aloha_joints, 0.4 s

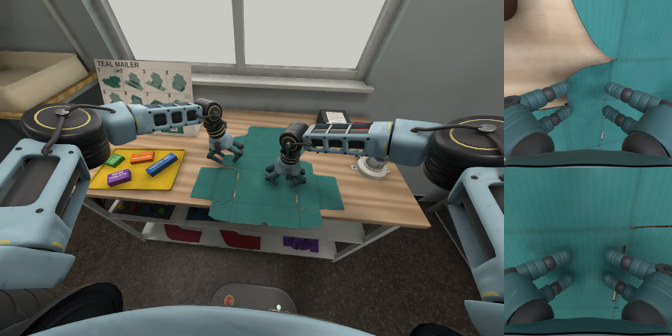R joints 98 20 -117 85 -80 66 -29, 498 -73 -2, 0 0 -100, -1 -100 0, 38, tips 19 -27 112, 19 27 112, -19 27 112, -19 -27 111. L joints 95 28 -114 69 -67 65 -55, 571 143 21, 0 -20 -98, 1 -98 20, 40, tips 19 27 112, 19 -29 113, -19 -29 113, -19 28 112. Torso joints 606. Base. Head 6 50. Camera 127 10 521, 63 6 -77, 10 -100 0
[1.666, 0.494, -1.995, 1.207, -1.172, 1.127, -0.968, 0.36, 0.019, 0.027, 0.112, 0.019, -0.029, 0.113, -0.019, -0.029, 0.113, -0.019, 0.028, 0.112, 1.702, 0.349, -2.045, 1.479, -1.398, 1.157, -0.498, 0.34, 0.019, -0.027, 0.112, 0.019, 0.027, 0.112, -0.019, 0.027, 0.112, -0.019, -0.027, 0.111, 0.606, 0.000, 0.000, 0.000, 0.098, 0.880]

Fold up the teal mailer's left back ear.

[1.718, 0.425, -1.959, 1.191, -1.150, 1.189, -0.907, 0.34, 0.019, 0.028, 0.112, 0.019, -0.027, 0.111, -0.019, -0.027, 0.111, -0.019, 0.027, 0.112, 1.683, 0.343, -2.051, 1.463, -1.402, 1.144, -0.509, 0.39, 0.019, -0.030, 0.114, 0.019, 0.030, 0.114, -0.019, 0.030, 0.115, -0.019, -0.031, 0.115, 0.605, 0.000, 0.000, 0.000, 0.098, 0.880]
